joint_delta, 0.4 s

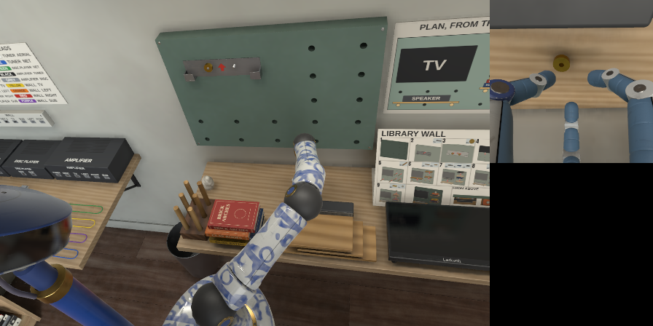R joints 43 67 53 71 -55 58 -47, 660 -159 94, 17 0 -99, 50 86 9, 42, tips 0 -29 146, 25 15 146, -25 15 147. Torso joints 495. Base. Camera -204 -298 1186, 63 28 -73, 22 -96 -18

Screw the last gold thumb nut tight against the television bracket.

R404601477267526643395501t500500500i500500500m500501500 B500500500
